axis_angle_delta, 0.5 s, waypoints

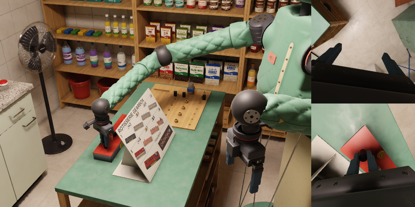R 930 -248 80, 0 0 -100, 42 -91 0, 20. L 694 581 486, 0 0 -100, 0 100 0, 110. Base. Camera 1138 1199 1135, -27 -82 -50, -94 33 -3

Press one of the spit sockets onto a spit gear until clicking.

right position: 0.0 0.0 -0.7; rotation: -0.63 -0.77 -0.04 0.1; gripper: 3.2
left position: 0.0 0.0 0.0
base: 0.0 0.0 0.1
